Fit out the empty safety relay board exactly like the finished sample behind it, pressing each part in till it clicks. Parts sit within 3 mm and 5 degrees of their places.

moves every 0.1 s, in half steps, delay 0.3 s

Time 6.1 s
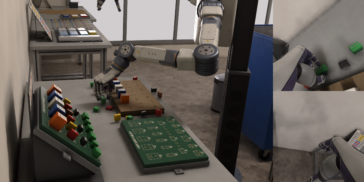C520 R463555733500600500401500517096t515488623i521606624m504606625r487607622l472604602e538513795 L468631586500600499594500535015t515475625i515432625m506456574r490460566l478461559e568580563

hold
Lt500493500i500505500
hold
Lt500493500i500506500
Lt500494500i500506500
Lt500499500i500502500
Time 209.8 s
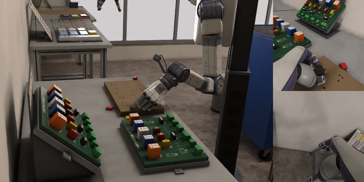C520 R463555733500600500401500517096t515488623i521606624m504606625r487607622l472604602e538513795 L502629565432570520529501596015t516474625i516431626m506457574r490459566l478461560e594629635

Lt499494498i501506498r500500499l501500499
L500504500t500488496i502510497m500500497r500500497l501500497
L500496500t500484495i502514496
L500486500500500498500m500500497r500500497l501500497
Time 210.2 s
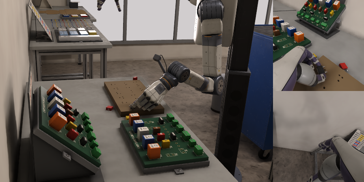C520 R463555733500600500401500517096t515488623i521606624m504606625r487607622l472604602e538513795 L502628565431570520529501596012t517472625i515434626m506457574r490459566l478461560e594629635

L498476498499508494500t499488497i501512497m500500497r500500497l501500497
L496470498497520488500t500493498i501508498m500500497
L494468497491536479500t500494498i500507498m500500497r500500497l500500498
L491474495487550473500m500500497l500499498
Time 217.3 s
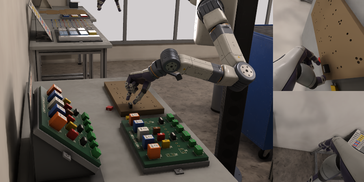C520 R463555733500600500401500517096t515488623i521606624m504606625r487607622l472604602e538513795 L498623565458584465562498422018t515477625i515430626m506457574r490460566l479460559e608600579

L494496497531432486500
L494496497531432490500
L494496497532434494500
L496496497530438496500
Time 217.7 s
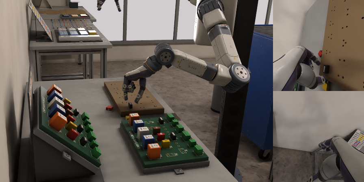C520 R463555733500600500401500517096t515488623i521606624m504606625r487607622l472604602e538513795 L498622564485594468590499455018t515477625i515430626m506457574r490460566l479460559e602602579

L498498496528444499500
L500498496524450501500e477526525
L498498496518458502500
L498500498514468502500
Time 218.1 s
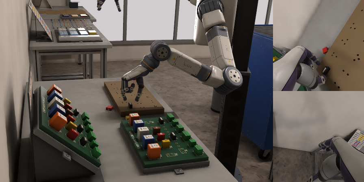C520 R463555733500600500401500517096t515488623i521606624m504606625r487607622l472604602e538513795 L498621564499599485600501497018t515477625i515430626m506457574r490460566l479460559e596606581

L500504498510480501500
L500506498506488501500
L500506498
hold
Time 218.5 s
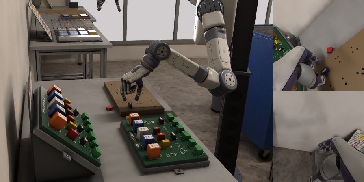C520 R463555733500600500401500517096t515488623i521606624m504606625r487607622l472604602e538513795 L497621564500600498597501523018t515477625i515430626m506457574r490460566l479460559e592610585

hold
L500500502500500500500
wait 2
L500508500500502500500t500497500i500502500
L500516500500504500500t501492499i501507499m500500499r500500499l500500499
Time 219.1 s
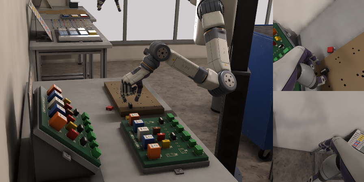C520 R463555733500600500401500517096t515488623i521606624m504606625r487607622l472604602e538513795 L497622564500600499596500527018t515477625i515430626m506457574r490460566l479460559e592611586

L500524500t500498500i500502500m500499500r499500500l500501500
L500524500t500493499i500507499m500500499r500500499
L500520500t499500500i499501500m500500501r500500501l500500501
L500514500t500496499i500504499m500500499r500500499
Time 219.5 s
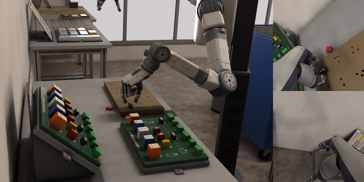C520 R463555733500600500401500517096t515488623i521606624m504606625r487607622l472604602e538513795 L497624564500600499597500525012t515472624i516434625m506457574r490460566l479461559e593611587

Lt500501500i500499500m500500501r500500501
L500502500
Lt500502501m500500501
hold
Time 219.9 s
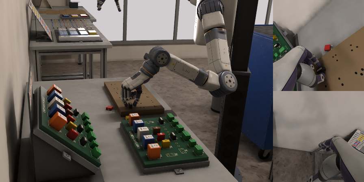C520 R463555733500600500401500517096t515488623i521606624m504606625r487607622l472604602e538513795 L497628564500600500597500525008t515469624i515437625m506457574r490460566l478461560e594612588

Lr500500499
Lt500494500i500503501
hold
Lt500494500i500504500
Lt500495500i501506500
Lt500495500i501506500
Lt500499500i500502500
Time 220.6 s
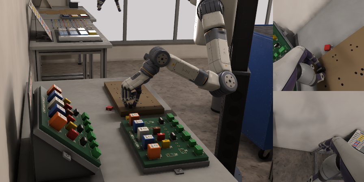C520 R463555733500600500401500517096t515488623i521606624m504606625r487607622l472604602e538513795 L497628564500600500597500525005t515467625i515437626m506457574r490460566l478461560e594612588

Lt500494498i500506498m500500499l501500499
Lt501488495i501511495m500500497r500500497l501500497
Lt502484494i503514494
Lt502485495m500500497r500500497l501500497
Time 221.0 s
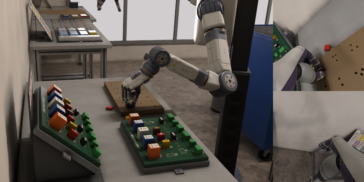C520 R463555733500600500401500517096t515488623i521606624m504606625r487607622l472604602e538513795 L497627564500600499597501525001t515464625i516440626m506457575r490460566l478461560e594612588

L500496500i502514495m500500497r500500497l501500498
L500488500m500500497l500500498
L500474500m500500497r500500497l500500498
L500460498
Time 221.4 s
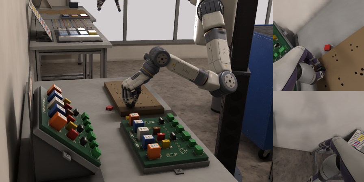C520 R463555733500600500401500517096t515488623i521606624m504606625r487607622l472604602e538513795 L497628564500600499597500525000t515463624i517441625m506457572r490460563l479461557e594612588

L508446483m500500497r500499497l500499498
L519436457
L535442427m500500497r500499498l500499498
L547458404
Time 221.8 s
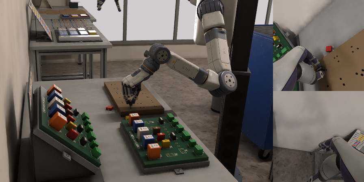C520 R463555733500600500401500517096t515488623i521606624m504606625r487607622l472604602e538513795 L497623564500600499597501525000t515463624i516441625m507456568r490460560l479461554e593611587

L555478389m500499497r499499499l500499499
L556490382
L556498380
L556500380500498500500r500499499l500499499
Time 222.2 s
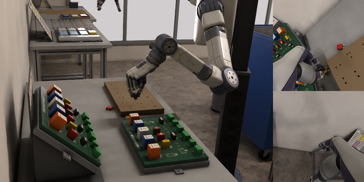C520 R463555733500600500401500517096t515488623i521606624m504606625r487607622l472604602e538513795 L503613552500600499597501525000t515463624i516441625m507456565r490459557l479459552e593606581

L558500382
L558500382
L556500382
L556500384
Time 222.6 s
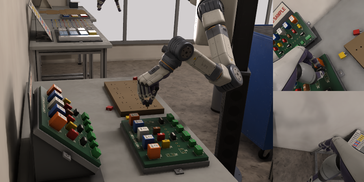C520 R463555733500600500401500517096t515488623i521606624m504606625r487607622l472604602e538513795 L514612530500600500597500525000t515463624i516441625m507455563r490458557l478458551e595601576

L556500384
L555504387498498498500
L551512393
L545522406
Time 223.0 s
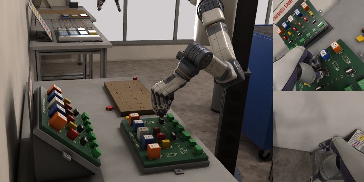C520 R463555733500600500401500517096t515488623i521606624m504606625r487607622l472604602e538513795 L525612507499600501597500525000t515463624i516441625m507455563r490458556l478458551e594594570

L535532427
L524538449
L514540468
L506534485
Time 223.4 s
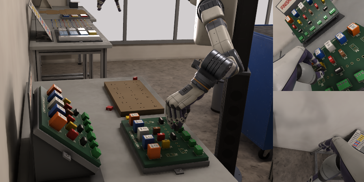C520 R463555733500600500401500517096t515488623i521606624m504606625r487607622l472604602e538513795 L535614486500600501597500526000t515463624i516441625m507455563r490458556l478458551e589582562

L503522494
hold
L500504500
hold
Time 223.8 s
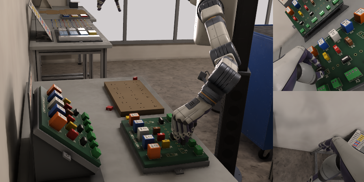C520 R463555733500600500401500517096t515488623i521606624m504606625r487607622l472604602e538513795 L538621479500600500597500526000t515463624i516441625m507455563r490458556l478458551e585576560

hold
L502504500497500506500
L506508501495500513500
L506510501
